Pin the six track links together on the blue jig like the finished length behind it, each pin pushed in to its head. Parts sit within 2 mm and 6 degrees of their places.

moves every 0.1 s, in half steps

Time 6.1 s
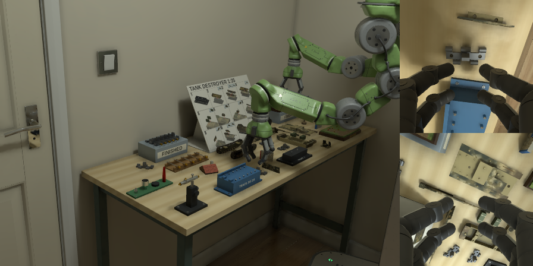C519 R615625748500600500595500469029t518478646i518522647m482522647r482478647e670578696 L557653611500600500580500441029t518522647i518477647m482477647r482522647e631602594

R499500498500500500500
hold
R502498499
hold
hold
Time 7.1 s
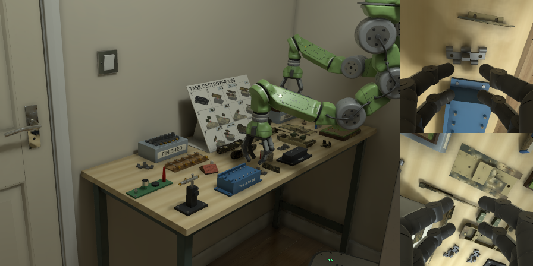C519 R614625748500600500595500469029t518478646i518522647m482522647r482478647e670578696 L557653611500600500581500441029t518522647i518477647m482477647r482522647e631602594

L501518502t500494500i500506500m500506500r500494500
L502536503
L503546500t500494500i500506500m500506500r500494500
L502544499t500494500i500506500m500506500r500494500
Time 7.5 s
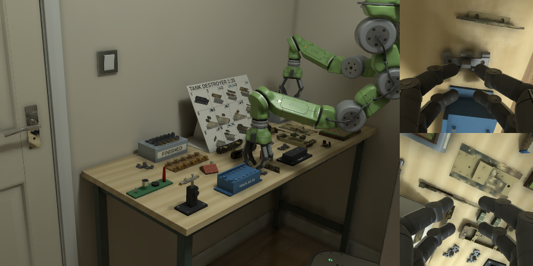C519 R614625748500600500595500469029t518478646i518522647m482522647r482478647e670578696 L557660611500600500581500441016t518516647i518484647m482483647r482516647e631604594

L500532500t500495500i500506500m500506500r500494500
L502518499t500494500i500506500m500506500r500494500
Lt500499500i500503500m500506500r500494500
Li500501499m500506499r500494499
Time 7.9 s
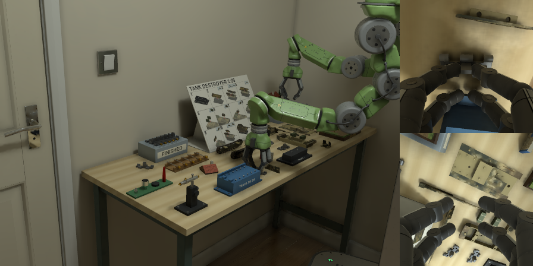C519 R614625748500600500595500469029t518478646i518522647m482522647r482478647e670578696 L557664611500600500581500441010t518512647i518487648m482491647r482509647e632606594

Lm500506499r500494499
Lt500493498i500508497m500506498r500494498
Lt500487495i500518493m500513493r500487493
Lt500482491i500526487m500521487r500479487
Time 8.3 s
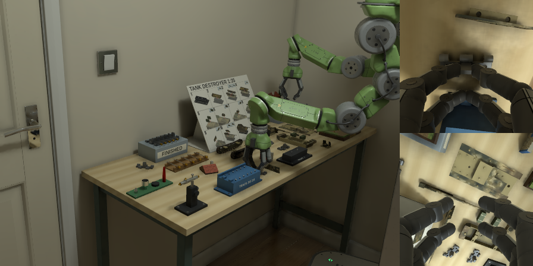C519 R614625748500600500595500469029t518478646i518522647m482522647r482478647e670578696 L557664611500600500581500441007t518511647i518488647m482494646r482506646e632606594

Lt500482491i500527486m500522487r500478487
hold
hold
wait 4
L500470500
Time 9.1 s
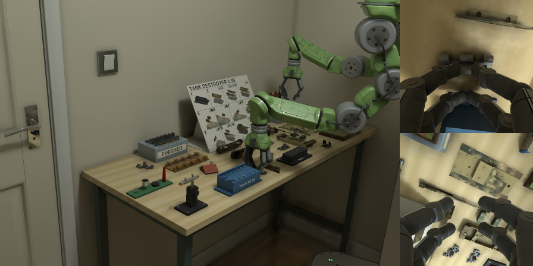C519 R614625748500600500595500469029t518478646i518522647m482522647r482478647e670578696 L557664611500600500581500441006t518510647i518488647m482495645r482505645e632606594

L499436498500502500500
L499402496500514500500
L497386490500532500500
L491406482500566500500
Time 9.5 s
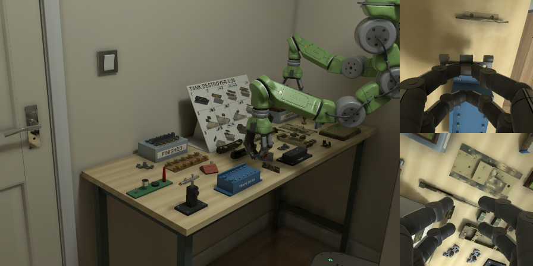C519 R614625748500600500595500469029t518478646i518522647m482522647r482478647e670578696 L556646610499600500574500432006t518510647i518488647m482495645r482505645e630600594

L485440474500596500500
L482472471500610500500e476490501
R500500500 L482492471499610498500e479492499
L482500471499610498500e482496499
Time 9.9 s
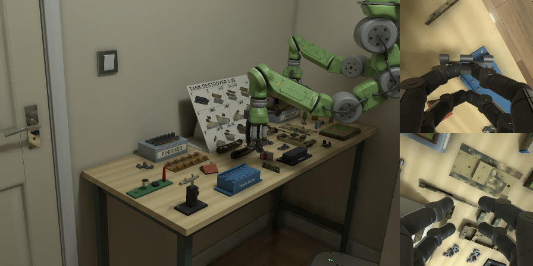C519 R614625748500600500595500469029t518478646i518522647m482522647r482478647e670578696 L552638605500600500508500400006t518510647i518488647m482495645r482505645e626597594

L485500471500612500500e483500498
L485498471501612502500e484498495
L485500471500612500500e484498495
L484498469500612500500e482498496
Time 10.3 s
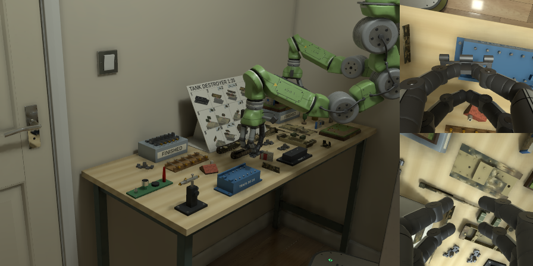C519 R614625748500600500595500469029t518478646i518522647m482522647r482478647e670578696 L548638599500600501433501426006t518510647i518488647m482495645r482505645e622597593

L484498469500612500500e484500495
R502498499 L483498472500610503500e484498495
L483498472500608503500e484500495
L485498474500602500500e481502495
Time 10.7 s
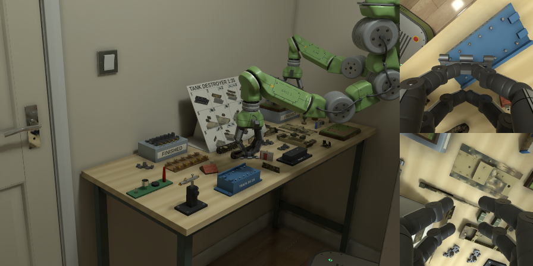C519 R614625748500600500595500469029t518478646i518522647m482522647r482478647e670579696 L544638593500600501400500497006t518510647i518488647m482495645r482505645e619596592

L488500474500594500500
L490506480500582500500
L489512483500570503500
L491522489500552503500
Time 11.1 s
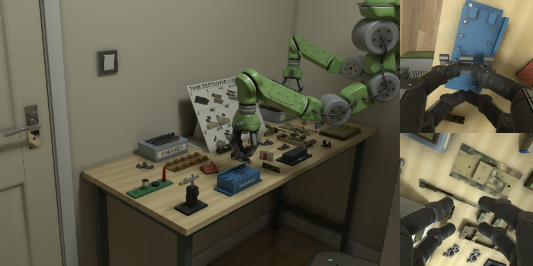C519 R614625748500600500595500469029t518478646i518522647m482522647r482478647e670579696 L541640588501600500417500555006t518510647i518488647m482495645r482505645e615599591

L494530492498538501500
L498530497498520501500
L498522501500508500500
L500510500
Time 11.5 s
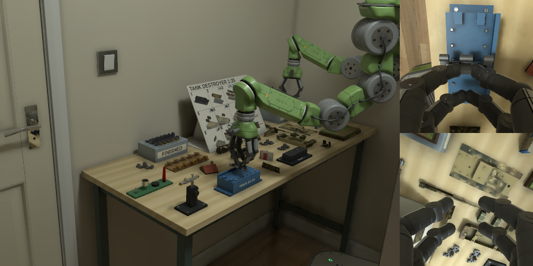C519 R614625748500600500595500469029t518478646i518522647m482522647r482478647e670579696 L540646587501600500428501569006t518510647i518488647m482495645r482505645e614603591

hold
hold
L503498500
hold
hold
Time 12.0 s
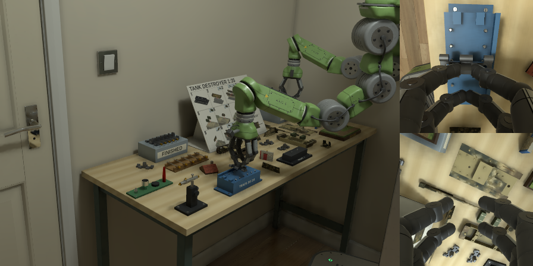C519 R614625748500600500595500469029t518478646i518522647m482522647r482478647e670579696 L540646587501600500428501569006t518510647i518488647m482495645r482505645e614603591

L503508500
L502518503
L502518503
L501514502
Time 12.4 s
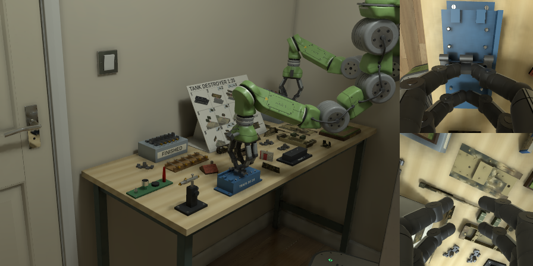C519 R614625748500600500595500469029t518478646i518522647m482522647r482478647e670579696 L540650588501600500428501569006t518510647i518488647m482495645r482505645e615605591

L500508500
L501506502
L501508502
L503512500
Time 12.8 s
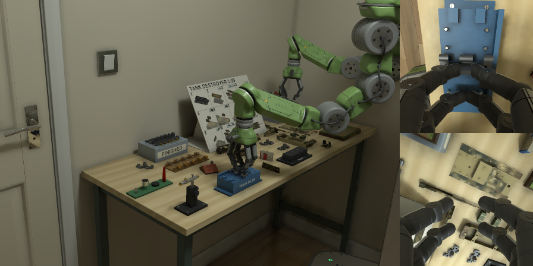C519 R614625748500600500595500469029t518478646i518522647m482522647r482478647e670579696 L540651588501600500428501569006t518510646i518488647m482495645r482505645e615605591

L502510499
hold
hold
hold
R481506512501482502500 L503498500t500491496i500514495m500511495r500489495
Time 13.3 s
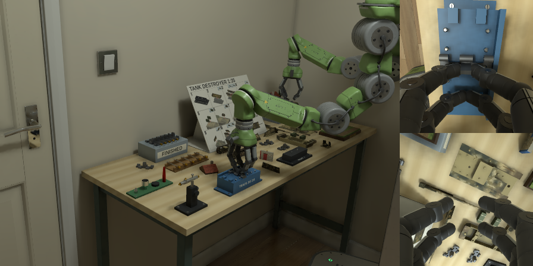C519 R614625748500600500595500469029t518478646i518522647m482522647r482478647e669579696 L540653588501600500428501569006t518510646i518488647m482495645r482505645e615606591

R454514526502464503500 Lt500499500i500501500m500501500r500499500
R428524541504444505500 Lt500501500i500499500m500499500r500501500
R408530551504430505500 Lt500501500i500499500m500499500r500501500
R400534557503422508500 L501498502t500502499i500499499m500498499r500502499
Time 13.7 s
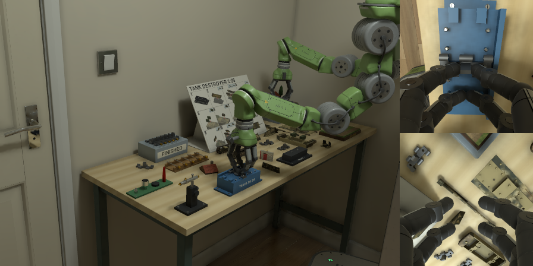C519 R600630755498600500600502505029t518478646i518522647m482522647r482478647e659579705 L540653588501600500428501569010t518512647i518486647m482493646r482507646e615606591

R400536557505420509500 L502492499t500502499i500498499m500498499r500502499
R409546553503426510500 L503470498500498500500t500508499i500492499m500490500r500510500
R420558544502436509500 L501446492500490500500t500509500i500489499m500487501r500513501
R446566532503456508500e455516537 L494432476501462502500i500493500m500488501r500512501
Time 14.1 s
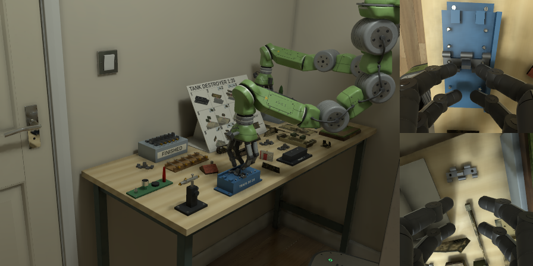C519 R581641767494600498583506555029t518478646i518522647m482522647r482478647e643575717 L540647587500600500426500567024t518519646i518479646m482485646r482515646e615603591

R471566518502476506500e475528520 L489434460500430500500i500498501
R489554506502490506500e490524510 L485454448500410500500i500501500e472466484
R498534501 L483476442500402500500e474478482
R503520498501500502500 L482492441500400500500i500501500
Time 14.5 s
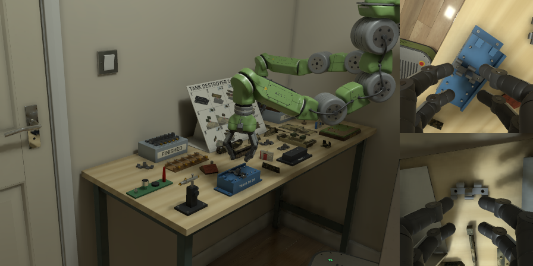C519 R577652769492600498576508564029t518478646i518522647m482522647r482478647e640579720 L537637578500600500401500514029t518522646i518477646m482478646r482522646e610597588

L482492441500398500500
L484494444498402501500
L484494447498406501500
L488496456498420501500
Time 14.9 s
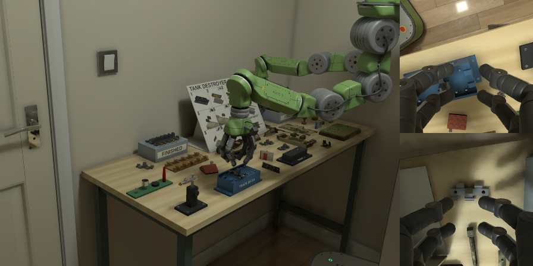C519 R576653769491600498576508564029t518478646i518522647m482522647r482478647e640579720 L532636566500600500417500445029t518522646i518477647m482478646r482522646e606592583

L490494465498434501500
L493494475500452500500
L496496482500470500500
L501498492498486501500
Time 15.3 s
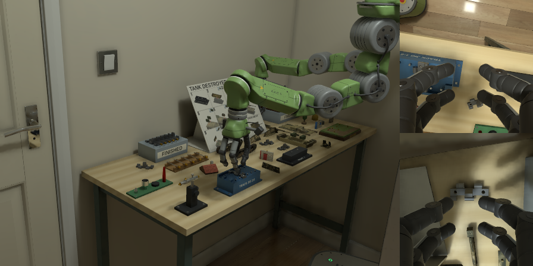C519 R576653769491600499576508564029t518478646i518522647m482522647r482478647e640579720 L530636560500600500443500418029t518522646i518477647m482478646r482522646e603589581

L502498499498496501500
hold
hold
hold
hold
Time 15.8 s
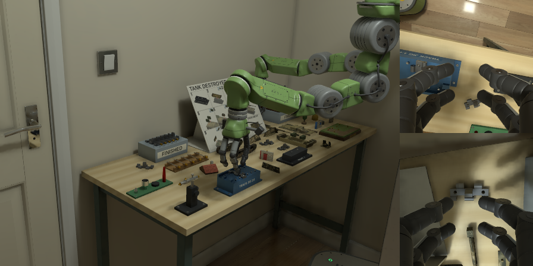C519 R576653769491600498576508564029t518478646i518522647m482522647r482478647e640579720 L530635560500600499444499417029t518522646i518477647m482478646r482522646e603589581

R503518498t500504500i500495500m500495500r500505500
R504538499
R504546499t500504500i500495500m500495500r500505500
R503542500t500504500i500495500m500495500r500505500
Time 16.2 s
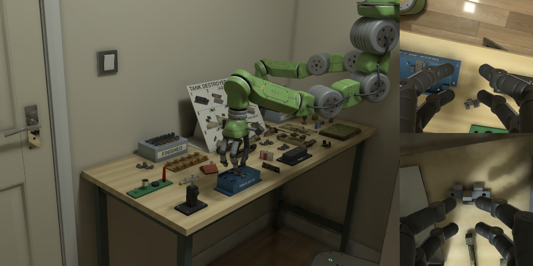C519 R577659769491600498576508564020t518482646i518518647m482518647r482482647e640581721 L530635559500600499444499417029t518522646i518477647m482478646r482522646e603589581

R503532498t500504500i500495500m500495500r500505500
R502516499t500504500i500495500m500495500r500505500
Rt500504500i500495500m500495500r500505500
R504500499t500504500i500495500m500495500r500505500
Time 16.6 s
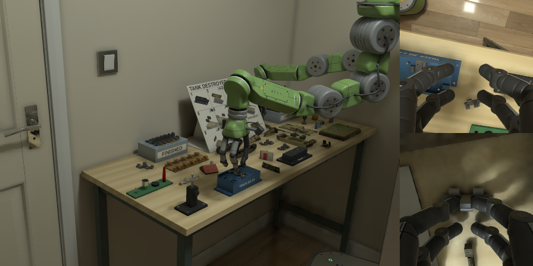C519 R577664769491600498577508564010t518486646i518513647m482512647r482488647e639582721 L530635560500600499444499417029t518522646i518477647m482478646r482522646e603589581

Rt500499500i500499500m500495500r500505500
Rt500499500m500494500r500506500
Rt500501500i500497499m500497500r500503500
Rt500509497i500489495m500492495r500508495
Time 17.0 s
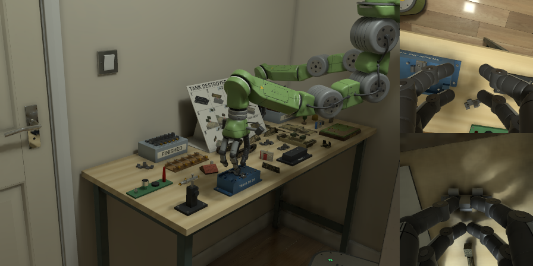C519 R577664769491600498577508564009t518486647i518512647m482507647r482493647e639582721 L530635559500600499444499417029t518522646i518477647m482478646r482522646e603589581

Rt500514494i500480490m500483490r500517490
Rt500518492i500474487m500478487r500522487
Rt500517492
hold
R502496499
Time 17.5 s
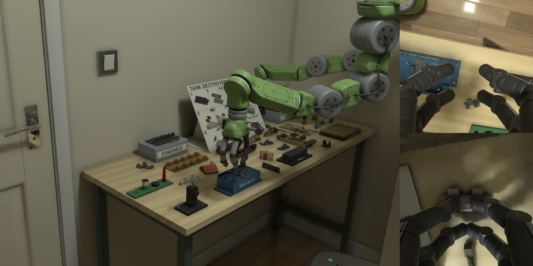C519 R577664769491600498577508564006t518488646i518510646m482505645r482495645e639582721 L530635559500600499444499417029t518522646i518477647m482478646r482522646e603589581

R502494499
R503492500
R503486500
R503462500
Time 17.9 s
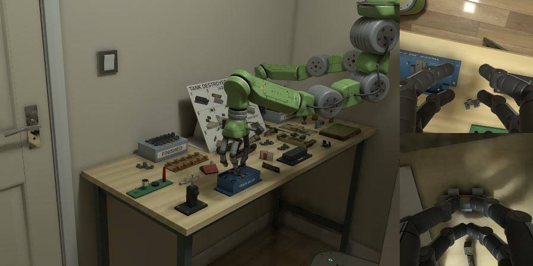C519 R577663769491600498576508564006t518488646i518510646m482505645r482495645e639582721 L530635560500600499444499417029t518522646i518477647m482478646r482522646e603589581

R502436499
R503412498
R503404498
R502414499
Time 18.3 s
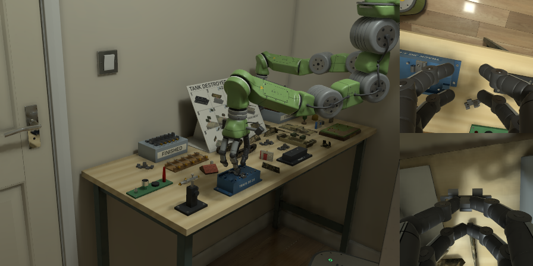C519 R577646769491600499576508564006t518488646i518510646m482505645r482495645e641578719 L530635559500600499444499417029t518522646i518477647m482478646r482522646e603589581

R502436499
R503466500
hold
hold
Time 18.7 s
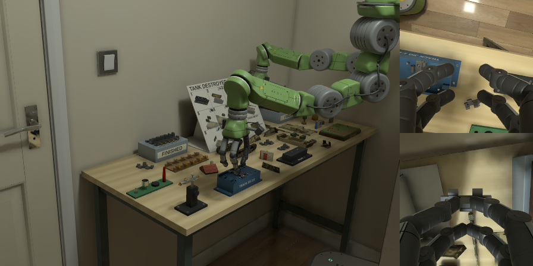C519 R577638769491600499577508564006t518488646i518510646m482505645r482495645e641575719 L530636559500600499444499417029t518522646i518477647m482478646r482522646e603589581

hold
R527496489 L519498485
R553496477502500499500 L539498469
R578500454500500497500 L564498452
